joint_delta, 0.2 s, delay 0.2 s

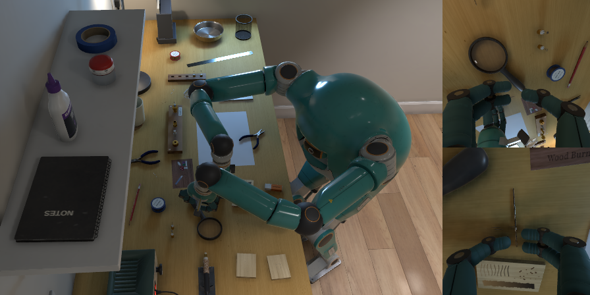R joints 109 51 -65 107 -94 95 18, 489 -66 3, 1 0 -100, -47 -89 -1, 15, tips 0 -17 129, 12 15 130, -12 16 130. L joints 116 40 -53 70 -90 93 12, 620 5 98, 0 -31 -95, 72 -65 22, 14, tips 0 16 129, 12 -15 131, -12 -15 131. Torso joints 278. Base. Camera 1008 780 1294, -36 -58 -73, -86 51 1

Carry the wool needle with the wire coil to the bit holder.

R498500498500497498500497t500501500i500499500m500499500 L500500500500500500500501t500500500i500500500m500499500
